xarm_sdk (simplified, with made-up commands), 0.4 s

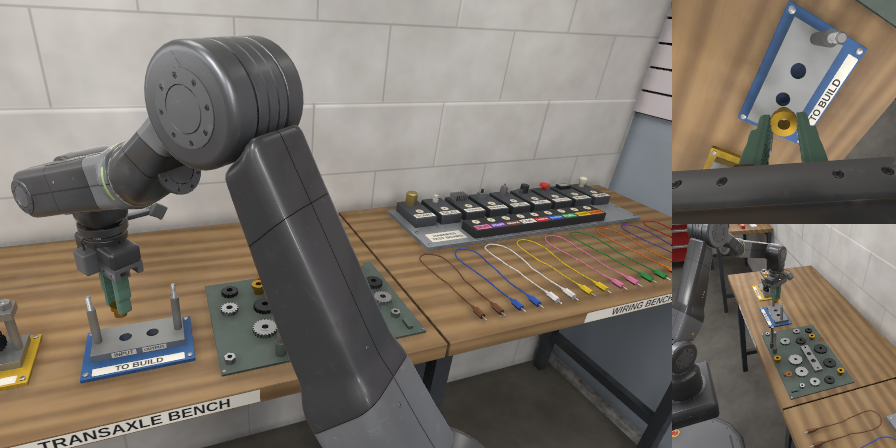R 550 295 93, 0 0 -100, -86 -51 0, 25. Base. Camera -138 215 564, 82 -36 -45, -38 -92 6
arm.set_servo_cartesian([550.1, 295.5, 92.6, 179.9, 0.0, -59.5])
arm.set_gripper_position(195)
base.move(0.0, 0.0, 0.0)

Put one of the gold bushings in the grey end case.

arm.set_servo_cartesian([550.6, 295.3, 88.6, 179.8, -0.1, -60.0])
arm.set_gripper_position(0)
base.move(-0.2, 0.2, 0.0)
